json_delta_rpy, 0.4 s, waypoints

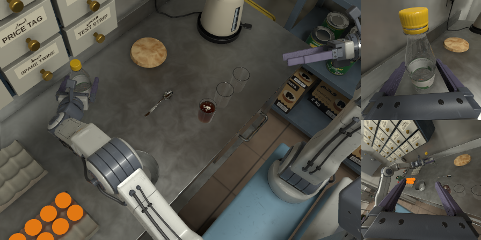R 478 -322 1266, 67 66 -35, 31 -67 -67, 80. L 962 -14 982, 61 -68 -42, -75 -67 0, 80. Camera 365 294 1929, 26 -39 -88, -74 -67 8

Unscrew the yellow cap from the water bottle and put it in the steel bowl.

{"right": {"position": {"x": -0.1, "y": 0.1, "z": 0.2}}, "left": {"position": {"x": 1.6, "y": -1.7, "z": -0.8}, "rotation": {"roll": 0.1, "pitch": 0.5, "yaw": 0.0}, "grip": 0.50}}
